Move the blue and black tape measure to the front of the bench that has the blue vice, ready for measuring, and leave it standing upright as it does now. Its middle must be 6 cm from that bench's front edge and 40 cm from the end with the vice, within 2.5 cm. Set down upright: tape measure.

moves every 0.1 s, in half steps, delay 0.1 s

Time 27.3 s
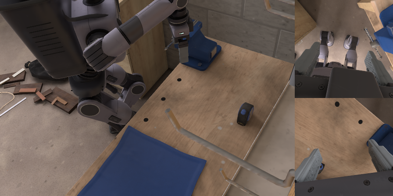C549 R500688460499600500484500599094e438656432 L498694564500600501516501401094e455651621

hold
R512504493500514500500
R529510481502536501500
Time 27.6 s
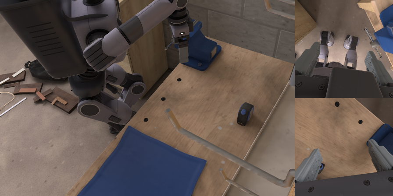C549 R501688459499600500488500599094e438656432 L498694564500600501516501401094e455651621

R546516470503556499500
R556520465503568499500
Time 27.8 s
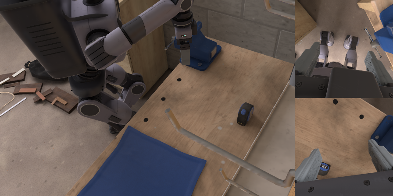C549 R506690456499600501509499600094e441655433 L498694564500600501516501401094e455651621

R561520461504572498500
R561520461504574498500
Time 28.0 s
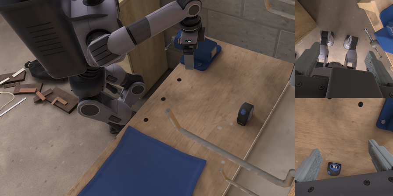C549 R512692452500600502536498593094e444654435 L498694564500600501516501401094e455651621

R561520461504574498500
R561520461502574497500
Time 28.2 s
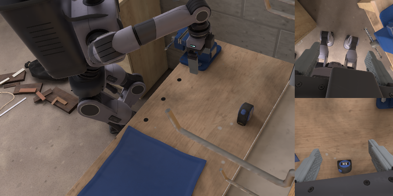C549 R519694448501600504561496579094e448654438 L498694564500600501516501401094e455651621

R562522460502574497500
R562522460502574497500
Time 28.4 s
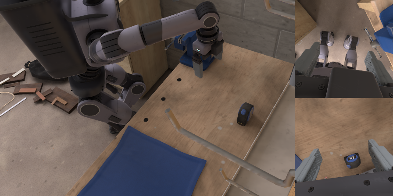C549 R526696443503600503581495559094e453654440 L498694564500600501516501401094e455651621

R561524459502574497500
R560524460499574497500
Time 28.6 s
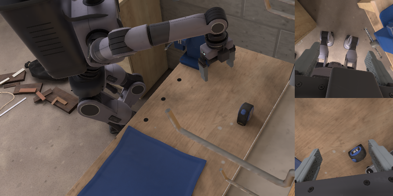C549 R533699439505600503594494534094e459656443 L498694564500600501516501401094e455651621

R560528460499574497500
R557534464501574496500
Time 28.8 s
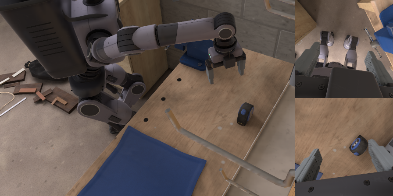C549 R539702434507600501600493506094e465658447 L498694564500600501516501401094e455651621

R553542463501574496500
R546550466499574497500
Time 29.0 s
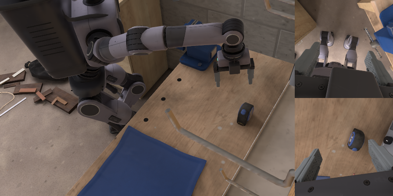C549 R545706430508600499597492478094e472663450 L498694564500600501516501401094e455651621

R536550474498566499500
R527544482497554498500
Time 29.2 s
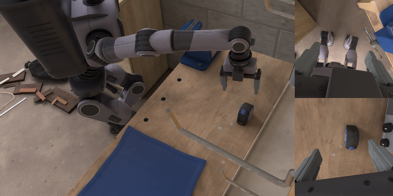C549 R549712427508600496588491454094e477668453 L498694564500600501516501401094e455651621

R515530488498534496500
R506512494499514497500
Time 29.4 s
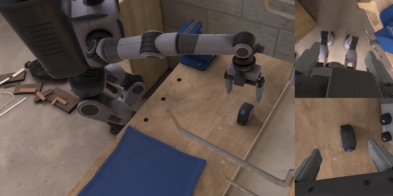C549 R551715426508599494580490442094e479671453 L498694564500600501516501401094e455651621

hold
hold
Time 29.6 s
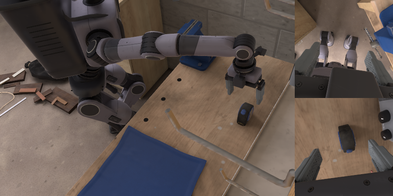C549 R551716426509599494580489440094e479671453 L498694564500600501516501401094e455651621

R500502500
R502518497
R504536493
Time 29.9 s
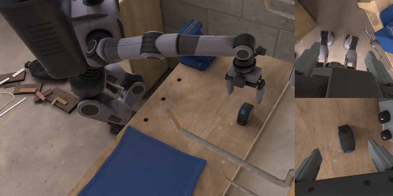C549 R551716426509599494580489441094e479671453 L498694564500600501516501401094e455651621

R506554492499498502500
R508564491500498500481
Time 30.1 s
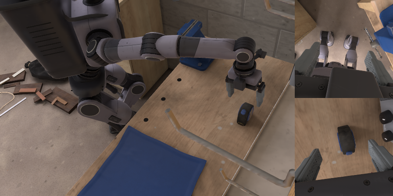C549 R552721425509599494580489441094e479673452 L498694564500600501516501401094e455651621

R509560489500498500500
R507552490500498500472
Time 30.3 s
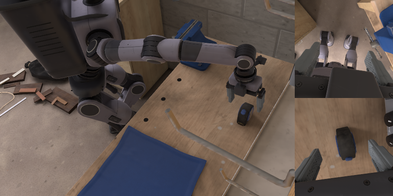C549 R553728424508599494580490441094e480676451 L498694564500600501516501401094e455651621

R504538493
R503526495
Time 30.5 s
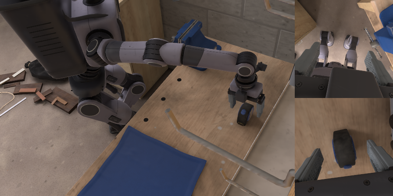C549 R553734423508599494581490442066e481678451 L498694564500600501516501401094e455651621

R501514498
hold
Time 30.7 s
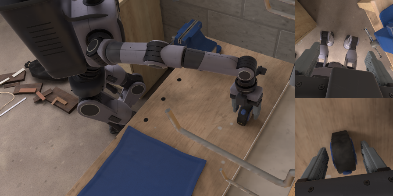C549 R553736422508599494581490442066e481679450 L498694564500600501516501401094e455651621

hold
R500498500500500500460
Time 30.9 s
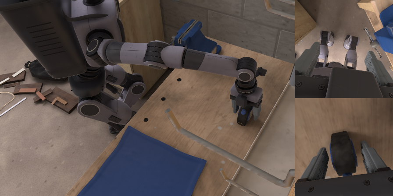C549 R553736422508599494581489442066e481679450 L498694564500600501516501401094e455651621

R500500500500500500460
R500500500500500500460
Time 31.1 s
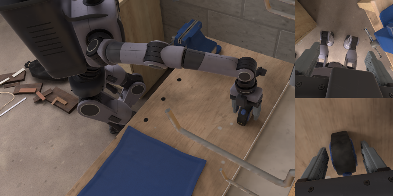C549 R553736422508599494581489442066e481679450 L498694564500600501516501401094e455651621

hold
R500500500500500500460
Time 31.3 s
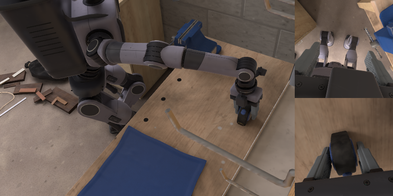C549 R553736422508599494581489442037e481679450 L498694564500600501516501401094e455651621

R500500500502500501490
R500500500500500500490
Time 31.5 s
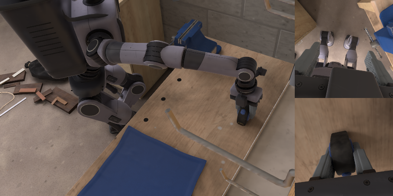C549 R553736422508600494581490442037e481679451 L498694564500600501516501401094e455651621

R502500501500500500490
hold
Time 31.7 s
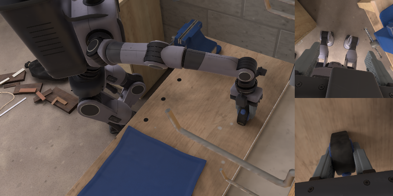C549 R553736422508599494581490442037e481679451 L498694564500600501516501401094e455651621

hold
hold
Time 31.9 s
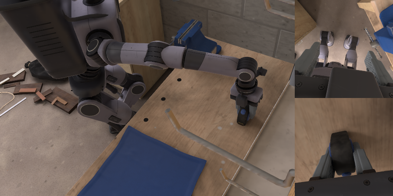C549 R553736422508600494581490442037e482680451 L498694564500600501516501401094e455651621

R500500500
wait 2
R500478500
R494454501
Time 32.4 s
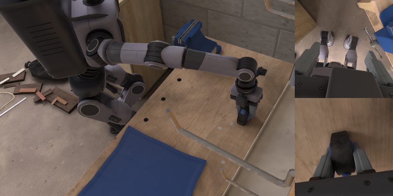C549 R553736422508600494581490442037e482679451 L498694564500600501516501401094e455651621

R474436514
R452434526
